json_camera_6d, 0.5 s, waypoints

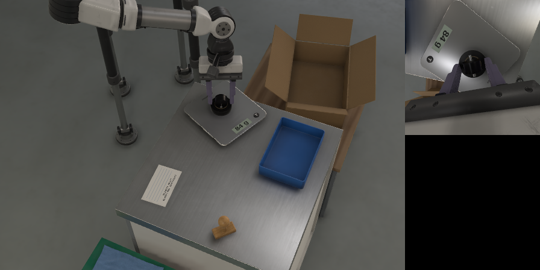R 50 -98 1444, 3 79 61, -100 1 3, 48. Camera 1885, -4 -59 -80
{"arm": {"position": [0.050, -0.098, 1.444], "rotation": [-0.018, 0.609, -0.793, -0.999, 0.014, 0.033], "gripper": 0.048}}

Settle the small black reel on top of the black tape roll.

{"arm": {"position": [0.048, -0.149, 1.405], "rotation": [-0.018, 0.610, -0.792, -0.999, 0.014, 0.033], "gripper": 0.102}}
